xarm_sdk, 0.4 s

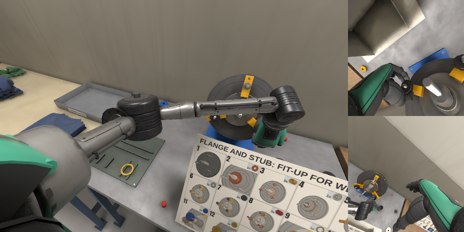R 473 -150 594, 0 0 -100, 100 0 0, 96, tips 15 -12 123, 21 106 124, 4 106 125, -13 107 122, -28 104 102. L 556 -68 179, 87 1 -49, 48 16 86, 32, tips 17 -24 124, 24 -69 125, 6 -71 125, -10 -40 63, -21 -39 57. Base. Head 26 39. Camera 89 38 565, 68 33 -65, 43 -90 -1
right.set_servo_cartesian([473.4, -150.0, 594.1, -180.0, 0.0, 90.0])
right.set_gripper_position(850)
right.move_thumb(14.9, -12.0, 123.1)
right.move_index(21.1, 105.6, 124.2)
right.move_middle(3.9, 106.3, 125.3)
right.move_ring(-12.5, 106.7, 121.6)
right.move_little(-28.1, 104.4, 102.2)
left.set_servo_cartesian([555.6, -68.1, 178.9, 119.8, 7.8, 95.1])
left.set_gripper_position(279)
left.move_thumb(17.3, -23.7, 124.0)
left.move_index(23.6, -69.2, 124.7)
left.move_middle(5.7, -71.2, 124.6)
left.move_ring(-10.0, -40.5, 63.3)
left.move_little(-21.4, -39.0, 57.5)
base.move(0.0, 0.0, 0.0)
head.move(25.6, 39.2)

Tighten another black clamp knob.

right.set_servo_cartesian([473.5, -151.2, 593.9, -180.0, 0.0, 90.0])
left.set_servo_cartesian([554.6, -70.2, 179.0, 127.5, -34.3, 67.3])
left.set_gripper_position(141)
left.move_thumb(16.3, -47.7, 117.0)
left.move_index(22.6, -59.4, 122.7)
left.move_middle(5.7, -58.2, 120.6)
left.move_ring(-9.9, -40.4, 58.7)
left.move_little(-20.4, -40.0, 54.5)
